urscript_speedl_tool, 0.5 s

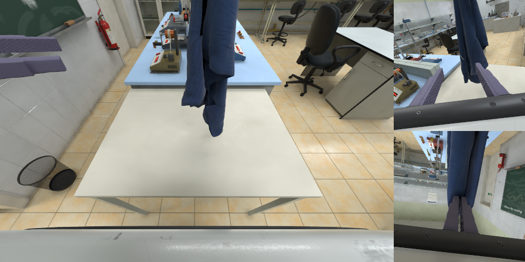R 39 -222 388, -14 23 96, -99 -2 -14, 5. L -281 108 277, 81 18 56, 56 9 -83, 76. Base. Head 0 52. Camera 1355, 0 79 62, 100 0 0

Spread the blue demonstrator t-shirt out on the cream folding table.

speedl(in_tool([-0.204, -0.014, -0.033, -0.05, -0.38, -0.03]), a=5) # right
rq_move(249) # right
speedl(in_tool([0.000, 0.000, 0.000, 0.00, 0.00, 0.00]), a=5) # left
rq_move(104) # left
set_base([0.000, 0.000, 0.000])
set_head([0.00, 0.00])
